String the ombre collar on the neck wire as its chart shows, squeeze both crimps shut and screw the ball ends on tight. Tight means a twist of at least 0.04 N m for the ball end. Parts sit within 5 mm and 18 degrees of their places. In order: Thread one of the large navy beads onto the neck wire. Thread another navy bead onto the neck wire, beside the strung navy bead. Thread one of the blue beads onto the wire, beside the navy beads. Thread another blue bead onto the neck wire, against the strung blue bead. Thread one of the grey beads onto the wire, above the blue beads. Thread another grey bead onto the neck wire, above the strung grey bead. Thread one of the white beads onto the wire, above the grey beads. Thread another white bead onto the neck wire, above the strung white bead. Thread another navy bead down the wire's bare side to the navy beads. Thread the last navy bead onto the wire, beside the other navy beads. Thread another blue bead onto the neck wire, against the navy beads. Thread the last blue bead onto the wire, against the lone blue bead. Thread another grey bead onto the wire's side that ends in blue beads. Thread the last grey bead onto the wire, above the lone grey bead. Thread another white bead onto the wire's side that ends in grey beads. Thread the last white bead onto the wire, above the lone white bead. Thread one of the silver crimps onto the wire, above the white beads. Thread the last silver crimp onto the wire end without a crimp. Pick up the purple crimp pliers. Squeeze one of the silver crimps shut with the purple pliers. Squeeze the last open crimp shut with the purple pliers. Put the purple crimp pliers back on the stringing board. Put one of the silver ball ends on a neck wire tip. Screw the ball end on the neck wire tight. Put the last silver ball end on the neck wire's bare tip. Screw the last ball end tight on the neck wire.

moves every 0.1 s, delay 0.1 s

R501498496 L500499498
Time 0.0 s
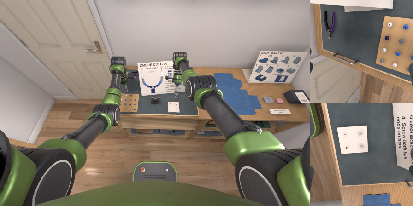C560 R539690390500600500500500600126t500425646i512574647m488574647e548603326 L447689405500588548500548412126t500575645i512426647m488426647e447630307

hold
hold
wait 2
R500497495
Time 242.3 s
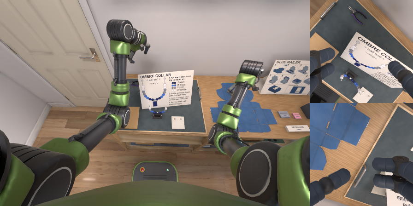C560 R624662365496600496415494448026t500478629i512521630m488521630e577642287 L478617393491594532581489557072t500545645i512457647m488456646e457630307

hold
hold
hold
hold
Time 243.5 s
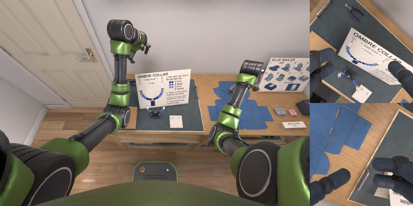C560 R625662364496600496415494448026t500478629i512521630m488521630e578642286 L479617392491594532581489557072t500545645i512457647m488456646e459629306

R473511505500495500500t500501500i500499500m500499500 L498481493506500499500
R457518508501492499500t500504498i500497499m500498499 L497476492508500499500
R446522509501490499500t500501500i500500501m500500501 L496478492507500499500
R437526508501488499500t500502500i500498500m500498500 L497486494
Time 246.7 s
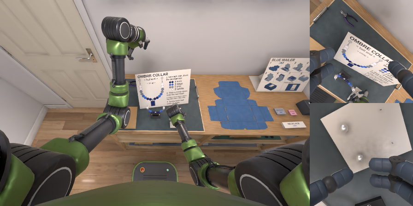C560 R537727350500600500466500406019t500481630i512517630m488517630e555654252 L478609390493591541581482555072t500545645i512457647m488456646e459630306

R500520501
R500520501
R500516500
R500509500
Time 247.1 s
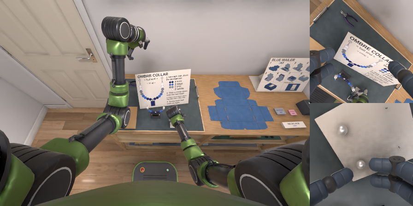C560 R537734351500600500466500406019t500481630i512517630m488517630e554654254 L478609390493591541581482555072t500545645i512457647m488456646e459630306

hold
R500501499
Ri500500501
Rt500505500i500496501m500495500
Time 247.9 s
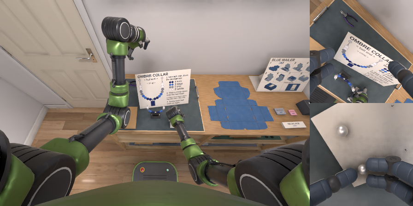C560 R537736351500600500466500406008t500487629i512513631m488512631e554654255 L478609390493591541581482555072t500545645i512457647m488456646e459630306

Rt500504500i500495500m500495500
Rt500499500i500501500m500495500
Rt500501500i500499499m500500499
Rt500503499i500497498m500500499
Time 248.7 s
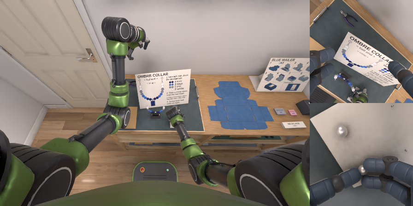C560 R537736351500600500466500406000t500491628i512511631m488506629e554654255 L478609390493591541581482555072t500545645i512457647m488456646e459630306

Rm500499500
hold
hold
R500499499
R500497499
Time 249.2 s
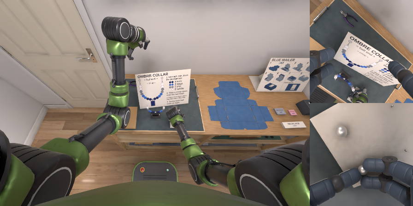C560 R537736351500600500466500406000t500491628i512510631m488505629e554654255 L478609390493591541581482555072t500545645i512457647m488456646e459630306

R500495499
R500491499
R500486499
R500480499500499500500
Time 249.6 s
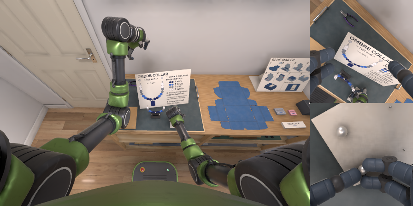C560 R537735351500600500466500406000t500491628i512510631m488505629e554654255 L478609390493591541581482555072t500545645i512457647m488456646e459630306

R499471500500496500500
R499460500500492500500
R496449500500488500500
R493442500500486500500
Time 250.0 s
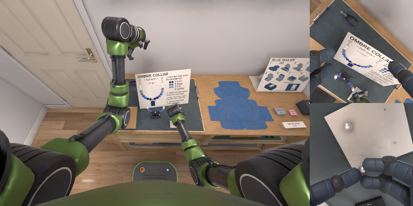C560 R537725351500600500470500405000t500491628i512510631m488505629e555654252 L478609390493591541581482555072t500545645i512457647m488456646e459630306

R488438501500485500500
R481439501500485500500
R472444502499485500500
R462451504499484500500
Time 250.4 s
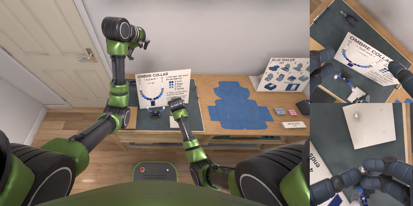C560 R533704352500600501488501401000t500491628i512510631m488505629e555654251 L478609390493591541581482555072t500545645i512457647m488456646e459630306

R452462506499484500500
R445472506500484500500
R440483507500485500500t500502500i500495497
R438492506500485501500
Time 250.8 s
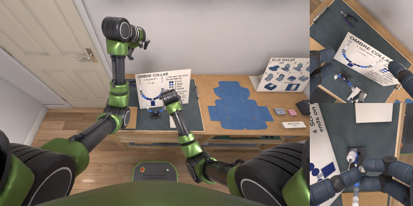C560 R517689353501600500508500400000t500491628i512510631m488505629e551653258 L478609390493591541581482555072t500545645i512457647m488456646e459630306

R441500506500486501500
R446504505500487501500
R456505504500489501500
R467505503500492501500
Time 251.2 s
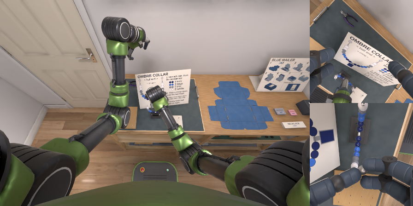C560 R495688356501600500526500403000t500491629i512510631m488505629e544651266 L479609390493591541581482555072t500545645i512457647m488456646e459630306

R481505502500495501500
R492506500
hold
hold
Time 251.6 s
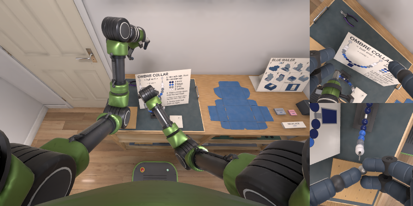C560 R486690357500600500533500406000t500491629i512510631m488505629e540649269 L479609390493591541581482555072t500545645i512457647m488456646e459630306

hold
hold
R501503502
R502507503
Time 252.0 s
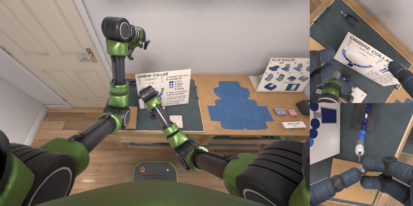C560 R486691357500600500533500406000t500491629i512510631m488505629e540649269 L479609390493591541581482555072t500545645i512457647m488456646e459630306

R502507503
R501505501
R501504500
R501503499
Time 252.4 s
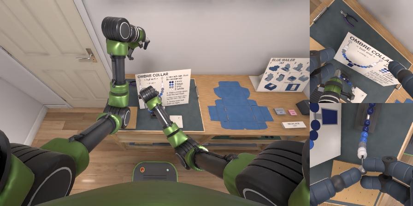C560 R487693358500600500533500406000t500491629i512510631m488505629e540649270 L479609390493591541581482555072t500545645i512457647m488456646e459630306

R500502499
R500501499
hold
hold
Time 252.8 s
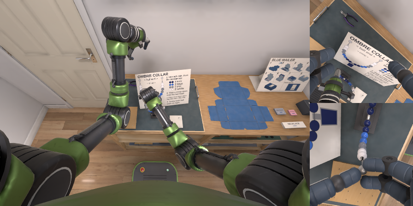C560 R487694358500600500533500406000t500491629i512510631m488505629e540649270 L479609390493591541581482555072t500545645i512457647m488456646e459630306

hold
Rt500501500i500498499
Rt500499500i500501500m500501500
Rt500498500i500502500m500502500
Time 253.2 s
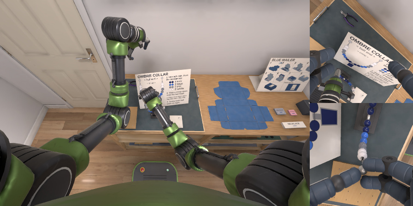C560 R487694358500600500533500406000t500491629i512510631m488505629e540649270 L479609390493591541581482555072t500545645i512457647m488456646e459630306

Rt500496500i500503500m500504500
Rt500495500i500504500m500505500
Rt500495500i500505500m500507501
Ri500503500m500506501
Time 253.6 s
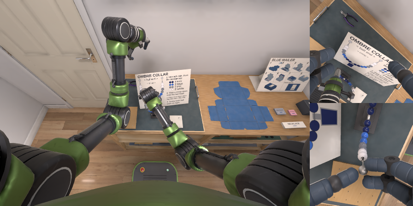C560 R487694358500600500533500406007t500487629i512513631m488509629e540649270 L479609390493591541581482555072t500545645i512457647m488456646e459630306

Ri500501500
hold
hold
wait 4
R501500499496501498500
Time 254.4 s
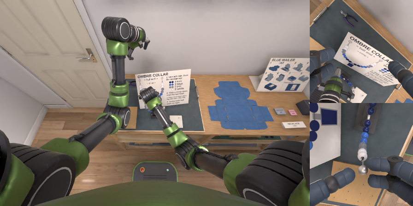C560 R487694358500600500533500406014t500484629i512516631m488515630e540649270 L479609390493591541581482555072t500545645i512457647m488456646e459630306

R502500499490501496500
R502501500481501493500
R503502501474502491500
R504501501470502490500
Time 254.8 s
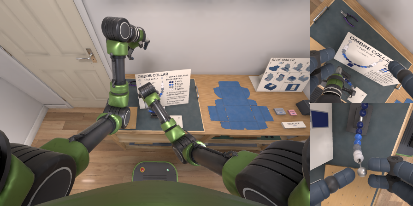C560 R487695358506599484531484407014t500484629i512516631m488515630e537647275 L479609390493591541581482555072t500545645i512457647m488456646e459630307

R505501500469502490500
R504499499473502492500
R504498498480502494500
R503498498489501497500
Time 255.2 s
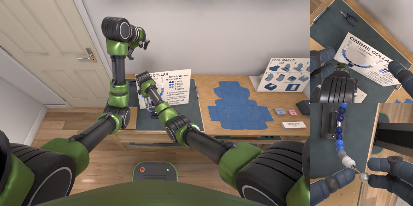C560 R489695357516585450525448418014t500484629i512516631m488515630e529634293 L479609390493591541581482555072t500545645i512457647m488456646e459630306

hold
R501499498499500500500
hold
hold
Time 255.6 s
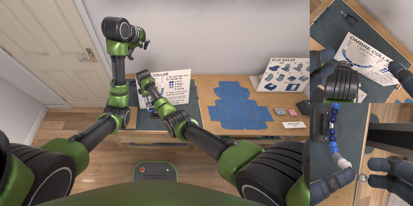C560 R490695357517581444523442422014t500484629i512516631m488515630e527630299 L479609390493591541581482555072t500545645i512457647m488456646e459630306

hold
R500500500t500504500i500495500m500496501
Rt500505500
Rt500505500i500494499m500495500
R501499499t500505500i500494499m500499499
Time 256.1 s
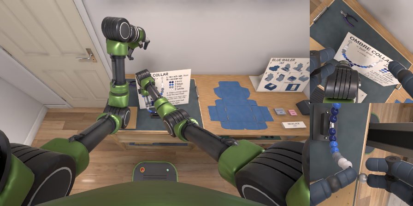C560 R489695357517581444523442422009t500487630i512513631m488512631e526630299 L479609390493591541581482555072t500545645i512457647m488456646e459630306

Rt500501500i500495500
Rt500499499i500495500
Rt500502499i500500499m500497499
Rt500505498i500500499m500496499
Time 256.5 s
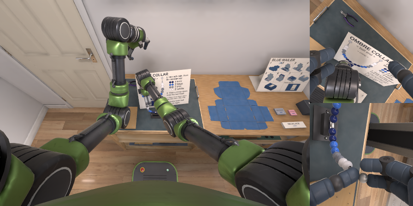C560 R490695357517581445523442422004t500489630i512506631m488513631e526630299 L479609390493591541581482555072t500545645i512457647m488456646e459630306

Rt500507497i500499498m500495498
hold
R501499499500502500500i500498499m500494497
R501499498500513500500
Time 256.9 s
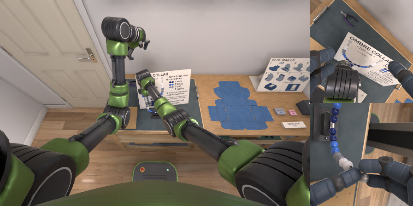C560 R490695357517581444523442422001t500491629i512505629m488512631e526630299 L479609390493591541581482555072t500545645i512457647m488456646e459630306

R501499497500526500500m500493497
R501499496500542500500
R501499496500553500500
R501499496500560500500
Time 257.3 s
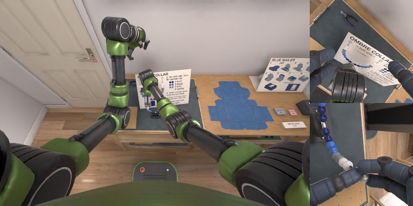C560 R489695356496581442494442419000t500491629i512504628m488512631e529632298 L479609390493591541581482555072t500545645i512457647m488456646e459630306

R501499496500563500500
R499499496500565500500
R498499496500566500500
R497499497500566500500
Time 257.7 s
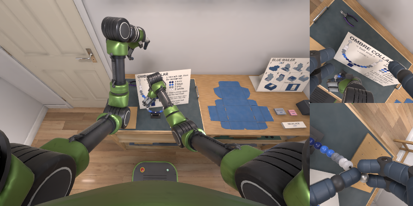C560 R488695356456581463438442448000t500491629i512504628m488512631e537640289 L478609390493591541581482555072t500545645i512457647m488456646e459630306

R497499497500566500500
R497499498500566500500
R497499499500566500500
R497499500500566500500
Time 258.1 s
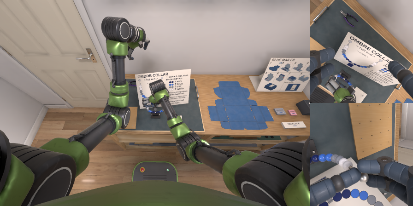C560 R486695356443581508419442511000t500491629i512504628m488512631e542647277 L478609390493591541581482555072t500545645i512457647m488456646e459630306

R497499501500565500500
R497499501500565500500
R498499502500566501500
R499499502500566501500
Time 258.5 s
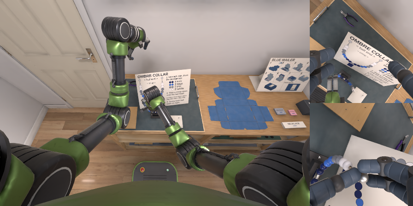C560 R486695358467581548453442566000t500491629i512504628m488512631e542649270 L479609390493591541581482555072t500545645i512457647m488456646e459630306

R499499502500566501500
R500499502500566500500
R500499502499566500500
R501499502500566500500
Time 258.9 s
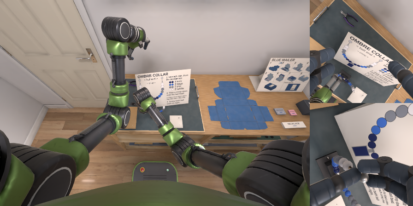C560 R487695360513581557518442579000t500491629i512504628m488512631e536647272 L479609390493591541581482555072t500545645i512457647m488456646e459630306

R502499501500566501500
R503499501500566501500
R504499501500566501500t500504499m500493496
R504499500500566500500
